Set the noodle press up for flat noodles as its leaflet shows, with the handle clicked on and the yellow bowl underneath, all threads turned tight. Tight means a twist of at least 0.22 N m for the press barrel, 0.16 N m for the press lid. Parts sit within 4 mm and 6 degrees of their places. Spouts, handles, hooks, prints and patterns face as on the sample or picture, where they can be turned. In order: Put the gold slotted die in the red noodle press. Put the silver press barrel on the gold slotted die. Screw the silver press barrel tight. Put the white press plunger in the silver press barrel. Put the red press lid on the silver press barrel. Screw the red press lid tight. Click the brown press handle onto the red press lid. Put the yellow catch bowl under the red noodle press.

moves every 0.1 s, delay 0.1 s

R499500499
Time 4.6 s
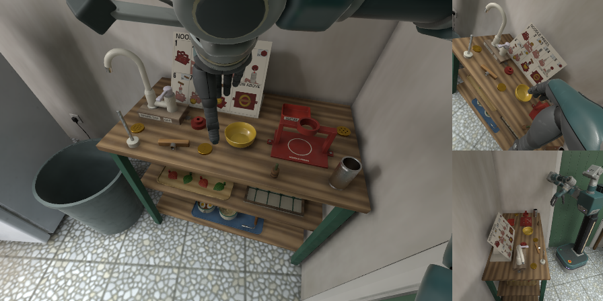C548 R497555317500600500493500600096t515488623i521606624m504606625r487607622l472604602e580517298

R499498499
R499493499e501495500
R499487498e501487500
R499480498e501480500
R499476498e501477500
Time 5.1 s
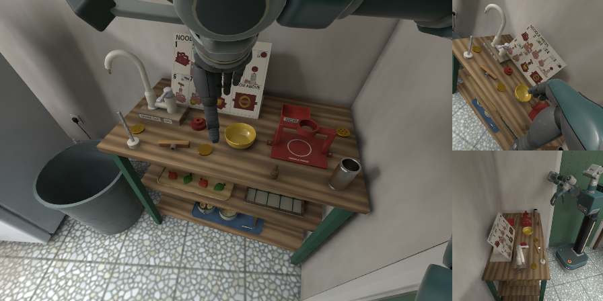C548 R497554317500600500493500600096t515488623i521606624m504606625r487607622l472604602e580517298

R499470499e501475499
R499471499e500476499
R498474499e500478500
R498478499e501479500
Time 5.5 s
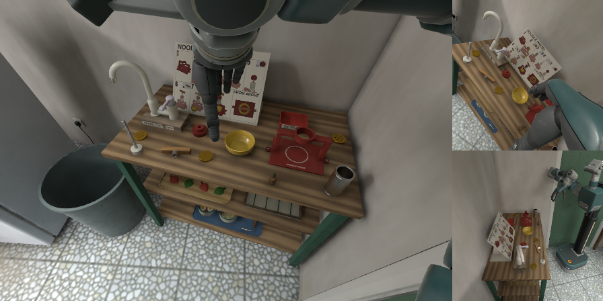C548 R497553317499600500493500600096t515488623i521606624m504606625r487607622l472604602e580516297

R499479499e501479500
R499479499e502479500
R499478498e501479500
R499477498e501479500
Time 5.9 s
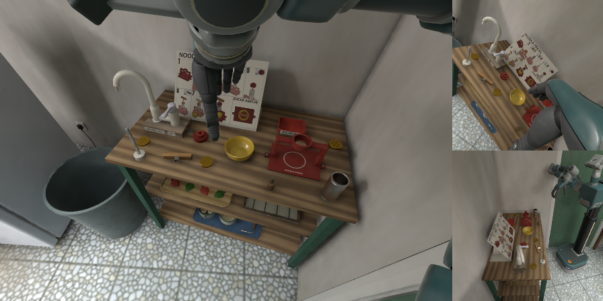C548 R497553318500600500493500600096t515488623i521606624m504606625r487607622l472604602e580516297

R499477498e501479500
R499477499e501479500
R499478499e501479500
R499478499e501478500
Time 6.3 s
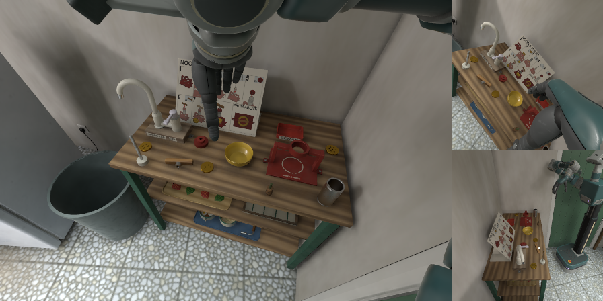C548 R497553317500600500493500600096t515488623i521606624m504606625r487607622l472604602e580516297

R499478498e501478500
R498480498e501479500
R498485499e501482501
R499492499
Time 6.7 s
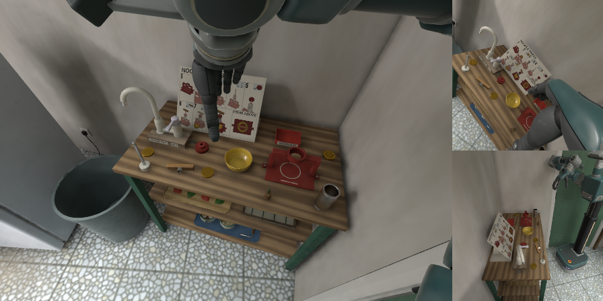C548 R497553317500600500493500600096t515488623i521606624m504606625r487607622l472604602e580516297

hold
hold
hold
hold
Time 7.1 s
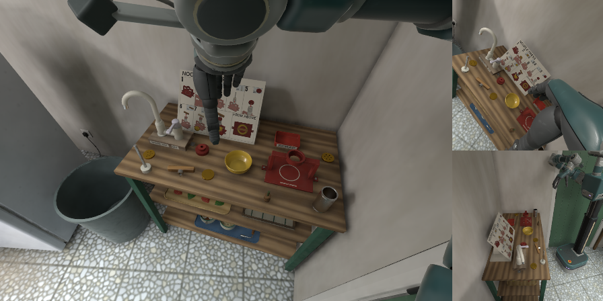C548 R497555317500600500493500600096t515488623i521606624m504606625r487607622l472604602e581517297

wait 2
B504504497
B511510492
B520517486
B529523482
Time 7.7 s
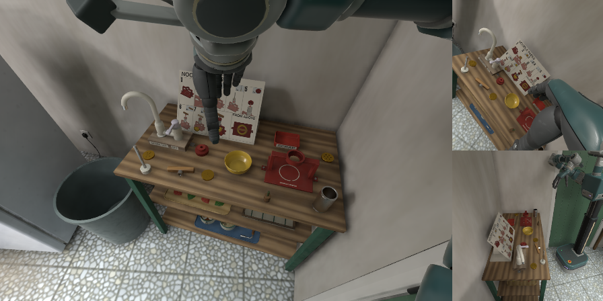C548 R497554318499600500493500600096t515488623i521606624m504606625r487607622l472604602e579517299

B536529477
R498500501 B542535473
B547539469
B552542466
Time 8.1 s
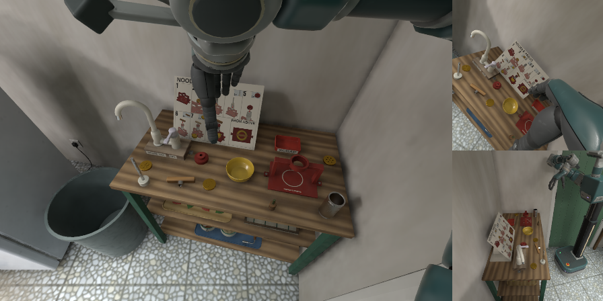C548 R496555318500600500493500600096t515488623i521606624m504606625r487607622l472604602e579517298

B555544464
B557546463
B558547462
B557546462
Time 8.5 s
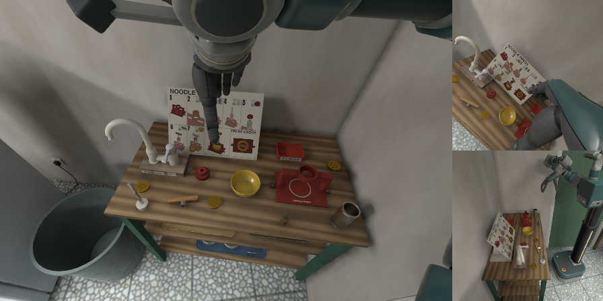C548 R497554318500600500493500600096t515488623i521606624m504606625r487607622l472604602e580517298

B555544463
B552542466
B549540468
B544536471
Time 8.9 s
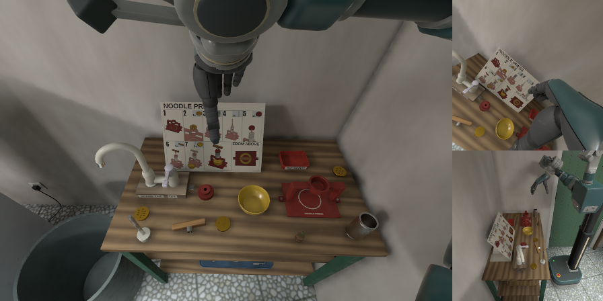C548 R497554317500600500493500600096t515488623i521606624m504606625r487607622l472604602e581517297

B537531475
B530525480
B522519485
B515512490
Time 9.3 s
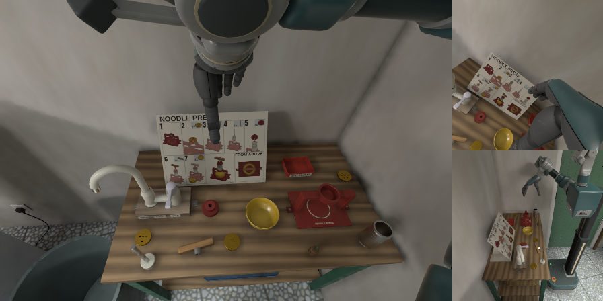C548 R497554317500600500493500600096t515488623i521606624m504606625r487607622l472604602e582517296

hold
hold
hold
hold
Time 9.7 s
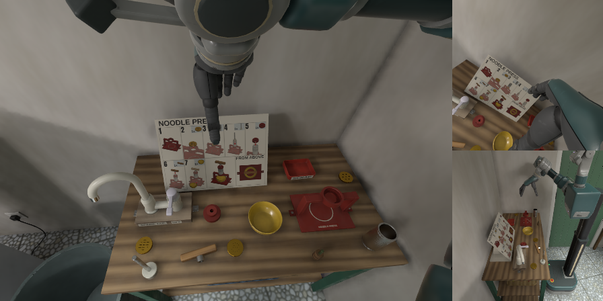C548 R497554317500600500493500600096t515488623i521606624m504606625r487607622l472604602e581516297

hold
hold
Rm500499500
Ri498500500m500488501r500494501l500499500
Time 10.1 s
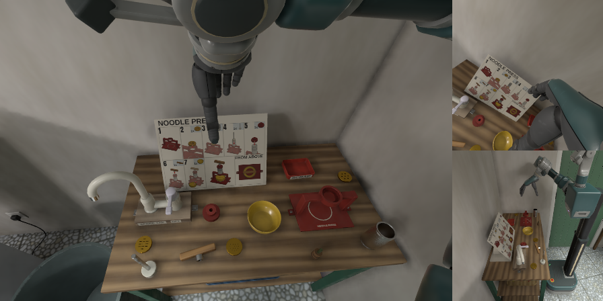C548 R497554318500600500493500600096t515488623i521606624m504606625r487607622l472604602e580517298

Ri496500500m500457488r500467498l502482507
R500499498i495500500m502443464r502439474l505451500
Rm502458455r502447453l507439474
Ri498500500m502482467r504472453l505458452
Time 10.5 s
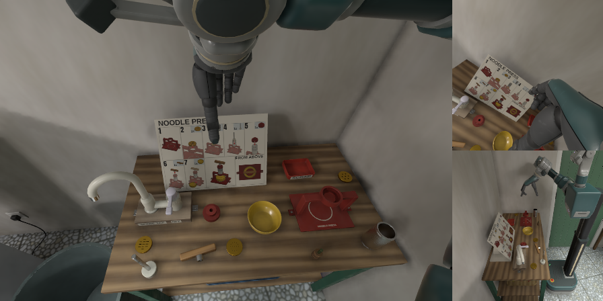C548 R497554317500600500493500600080t515488623i517606624m504561611r486567616l473580609e580517298

Rl503486463
Rm500498493r500499492l500500482
Rm500500496r500500498l500501496
R494502498500499500500t500505501i500495501r500501496l501501497
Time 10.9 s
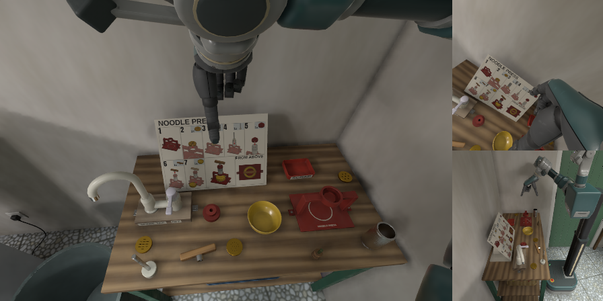C548 R497554317500600500493500600071t515488623i515605624m506543577r490539570l478538563e581517297

R485505497500496500500t500510502i500490502
R474513496500492500500t500512501i500488501
R464525496500489500500t500511499i500487494
R460534496500487500500t500510494i500490493
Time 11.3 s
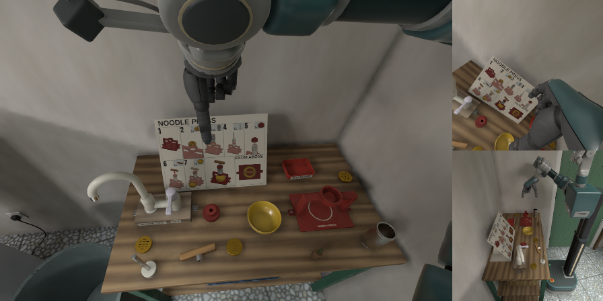C548 R492557317499600500488500599057t515497625i515595626m506543575r490540566l479539560e577517300

R460540495500486500500t500505496
R461541494500486500500t500504496i499500500e473518518
R462542493500486501500t500499500i500500499e473520517
R463543494500486501500t500501498i500500499e473522516
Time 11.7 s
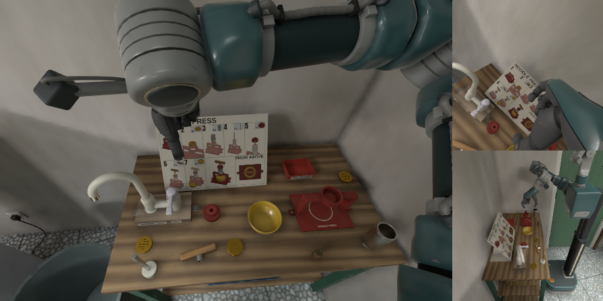C548 R477572316500600499470501595042t515507620i515586619m506543575r490540566l479539560e565523308

R464544494500485501500t498501498
R465545494500485500500t500501498
R467546493500485500500t500500499
R469548493501484501500
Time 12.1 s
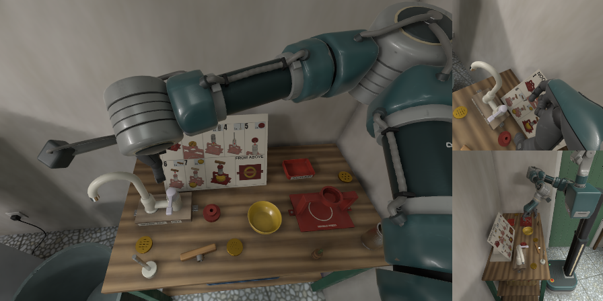C548 R463590314500600499451501587041t515508618i515585618m506543575r490540566l479539560e554533314

R472549492501483501500e482531508
R476550492500483501500e485531506
R479551491500482500500e488533505
R482553491500481500500e488536503
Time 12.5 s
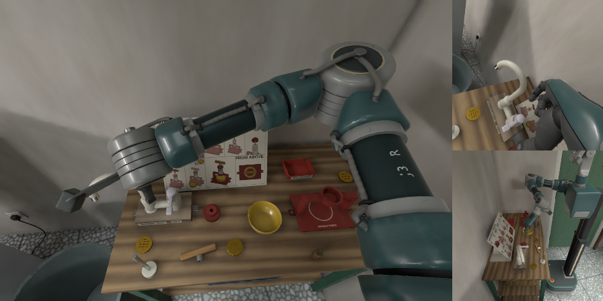C548 R451609312500600500433501574041t515508618i515586618m506543575r490540566l479539560e546545317

R484554491500481500500e490534502
R486554491500482501500
R486554491500482501500e489531499
R485554491500482501500
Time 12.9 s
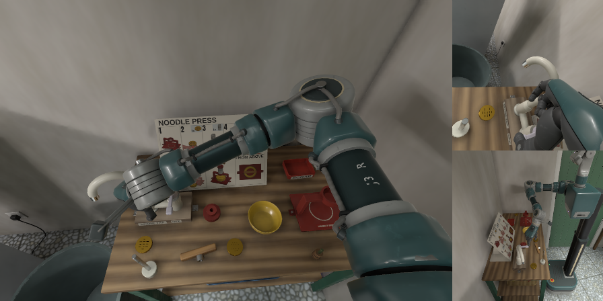C548 R445631309501600499416501554041t515508618i515586618m506543575r490540566l479539560e541558318

R483553492501483501500
R482553492501484500500
R481552492500485500500
R481551494500486501500e481541488
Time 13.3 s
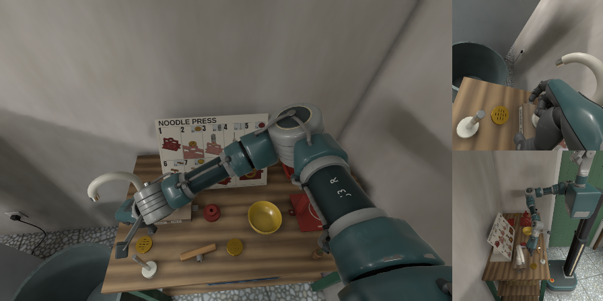C548 R439653306501600500405501532041t515508618i515586618m506543575r490540566l479539560e534571316

R482549495500487501500e488549484
R486543495500489501500e492547483
R490532496501492501500e493533486
R495521498501495501500e497522490
